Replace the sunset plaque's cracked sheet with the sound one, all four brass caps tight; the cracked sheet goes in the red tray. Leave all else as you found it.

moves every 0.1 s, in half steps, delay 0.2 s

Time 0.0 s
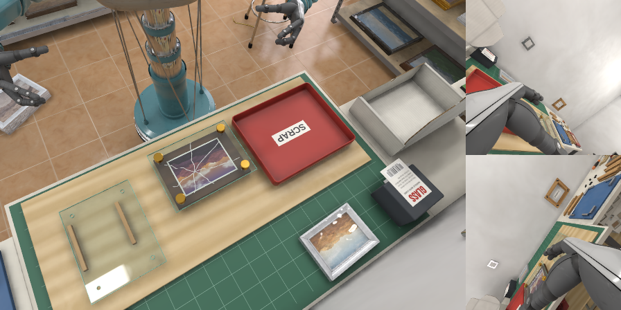C563 R401630368600496499500528404096t515488623i521606624m504606625e359641463 L536630420411489456456498590096t515512623i521394624m504394625e565606526

hold
B503498503
B511493510
B522486519
B533479529
B542474536
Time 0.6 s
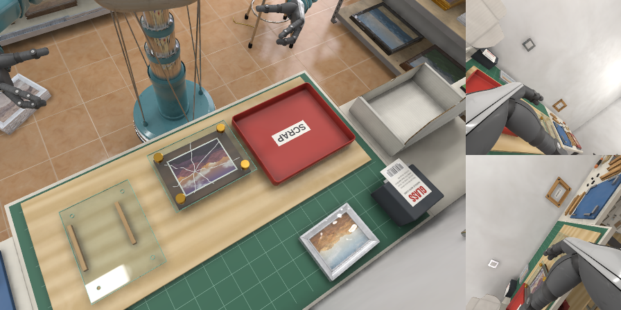C563 R403629362600496502503528404096t515488623i521606624m504606625e358641455 L536630418412489453453498588096t515512623i521394624m504394625e562606525

B549470542
B552468545
B553468546
B551469544
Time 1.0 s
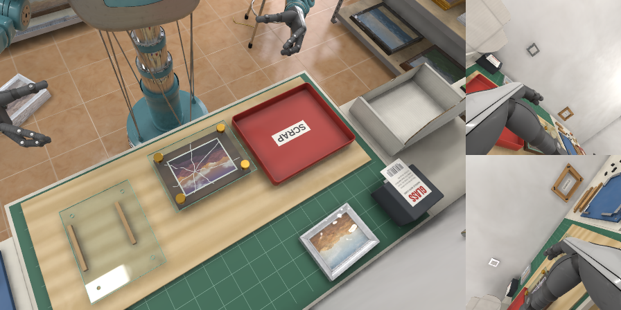C563 R412630334599496514515528405096t515488623i521606624m504606625e357641422 L537630406419489443443498582096t515512623i521394624m504394625e550606516

B547472541
B540476535
B531481528
B521487519
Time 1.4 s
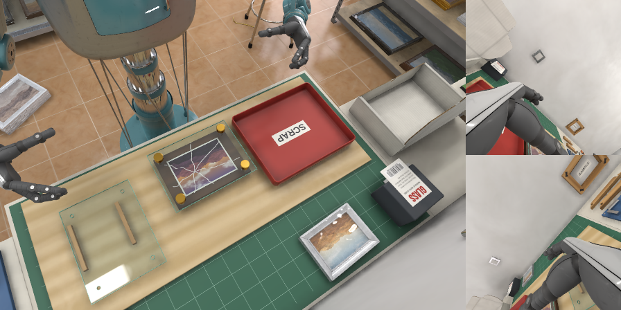C563 R426630308596496526526528408096t515488623i521606624m504606625e359641389 L541630395427489433433498574096t515512623i521394624m504394625e539606506

B510493509
hold
hold
hold
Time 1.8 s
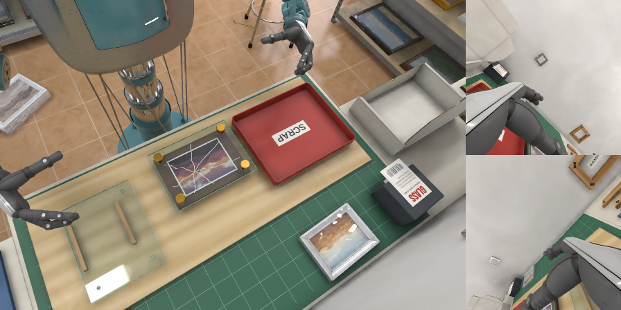C563 R430630301595496530530528409096t515488623i521606624m504606625e361641379 L542630392429489430430498572096t515512623i521394624m504394625e536606503

hold
hold
hold
hold
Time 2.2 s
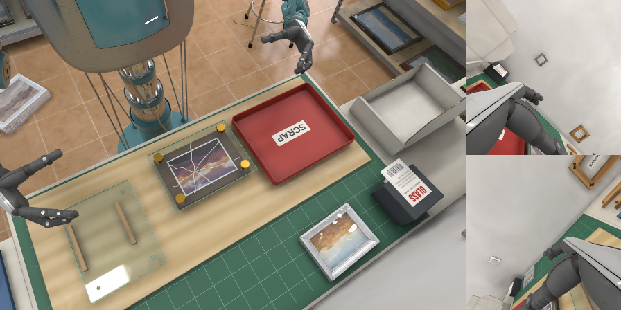C563 R430630302595496530530528409096t515488623i521606624m504606625e361641379 L542630393429489430430498572096t515512623i521394624m504394625e536606503

R522472502493498507500
R544446505486494515500
R561432509480492523500
R571438512477490528500
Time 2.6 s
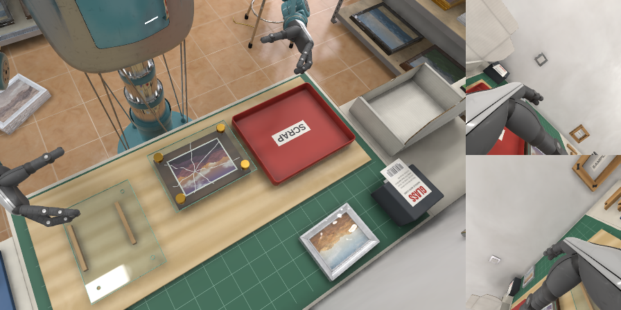C563 R434624302595502532530525408096t515488623i521606624m504606625e360640376 L542630393429489430430498572096t515512623i521394624m504394625e536606503

R573454516472488532500
R571474520469488533500
R566486523469488533500
R561490527472488532500
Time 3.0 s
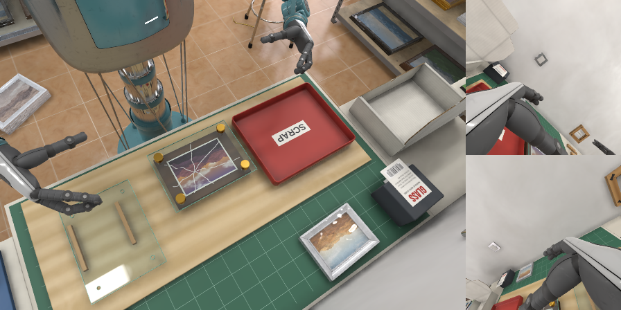C563 R449616306589529536533514407096t515488623i521606624m504606625e361635364 L542630393429489430430498572096t515512623i521394624m504394625e536606503

R551492531472488532500
R543494533471488534500
R535496534471488534500
R529494536471488534500
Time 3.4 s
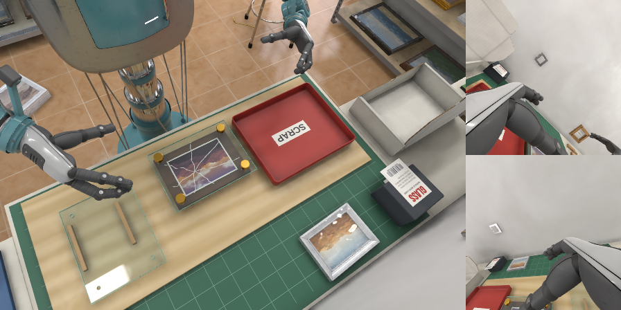C563 R459615312575557534539503408096t515488623i521606624m504606625e366631354 L542630393429489430430498572096t515512623i521394624m504394625e536606503

R522496536473488530500
R516496530476488525500
R509498520485492516500
hold
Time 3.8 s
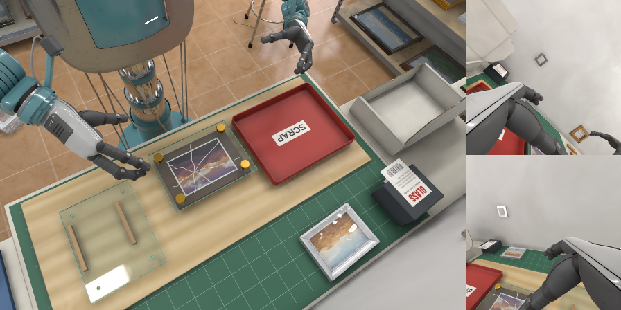C563 R464615319558577526547494412096t515488623i521606624m504606625e370626346 L542630393429489430430498572096t515512623i521394624m504394625e536606503

hold
hold
L501500498
L503498492499498497500
L509494479498492492500e504506491
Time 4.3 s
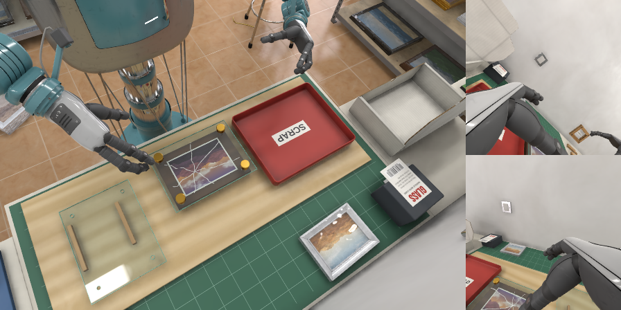C563 R464615320555580524548493413096t515488623i521606624m504606625e371626345 L542630393429489430430498572096t515512623i521394624m504394625e536606503

L513488465497488486500e507508485
L517484452499486483500e511510479
L519478438500482478500e514514471
L517476430503482473500e516516465
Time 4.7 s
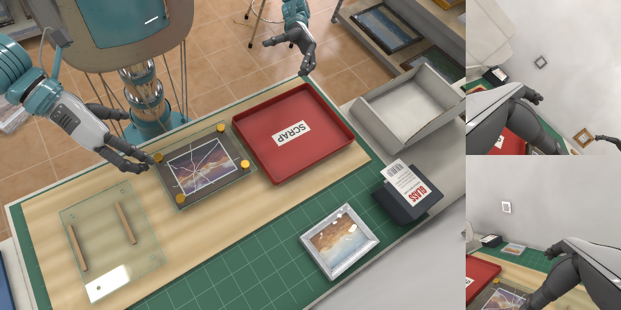C563 R464615320555579525548493413096t515488623i521606624m504606625e371626345 L544629387433493426426504567096t515512623i521394624m504394625e538607500

L513476425507484471500e517516459
L505474422511486469500e520514454
L493474422516492465500e523510450
L480474425519500463500
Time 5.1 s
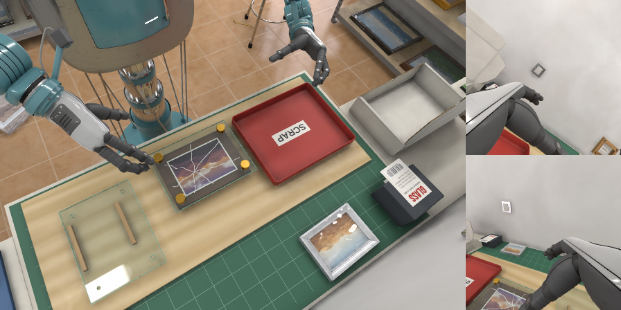C563 R464615320555579525548493413096t515488623i521606624m504606625e371626345 L548624372442507419421517558096t515512623i521394624m504394625e542610491

L468474432522506462500e525502443
L456476443524514459500e524498444
L443478456525524457500e526490445
L438480467524530456500e526484445
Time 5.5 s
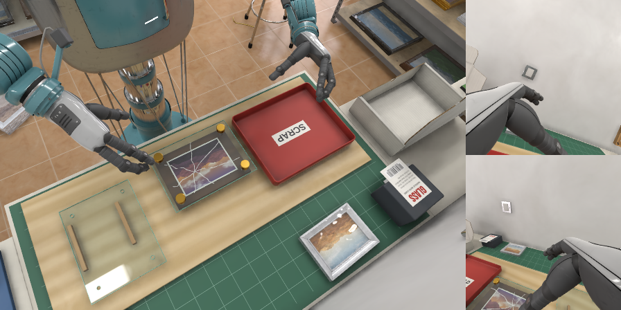C563 R464615320555580525548493413096t515488623i521606624m504606625e371626345 L543620357447534423427528562096t515512623i521394624m504394625e547611480

L436482480521534456500e523482450
L438484493520534458500e521480456
L446486503517534463500e518480464
L454488508513532468500
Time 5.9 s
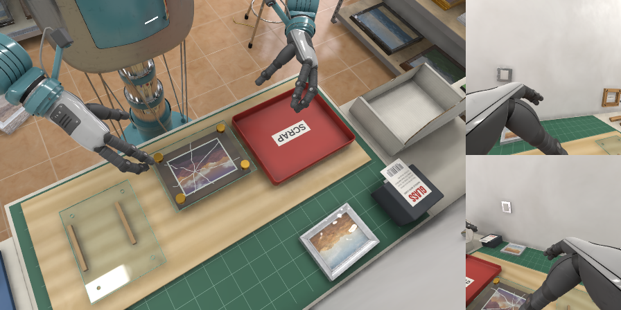C563 R464615320555579525548493413096t515488623i521606624m504606625e371626345 L530617351447562442453535581096t515512623i521394624m504394625e552608469

L465492510509526475500
L476494508505520482500
L485496505504512491500
hold
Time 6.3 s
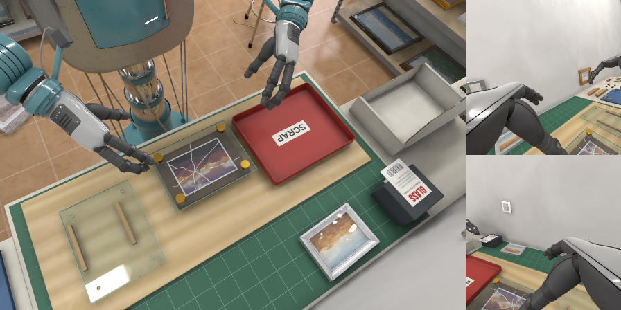C563 R464615320555579525548493413096t515488623i521606624m504606625e371626345 L521616354452578459479535591096t515512623i521394624m504394625e555604464

hold
hold
R500504500e505508503 L502504501
R501516498e504518500 L500516500e497520501
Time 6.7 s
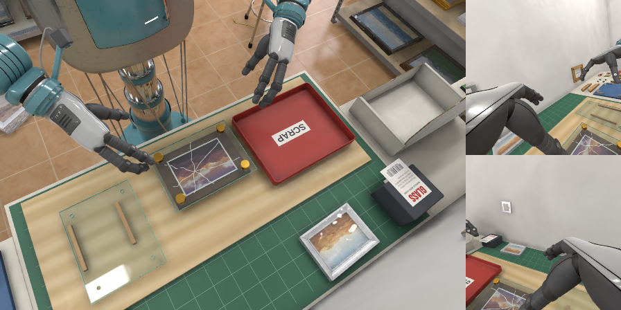C563 R464615320556579525548493413096t515488623i521606624m504606625e371626345 L520615354453580462483534592096t515512623i521394624m504394625e555604463

R501530498e502530497 L501530498e498538499
R500542500e500542496 L501542498e499550497
R500550500e499548497 L501552498e500554500
R500556500e496550500 L500558500e499554502
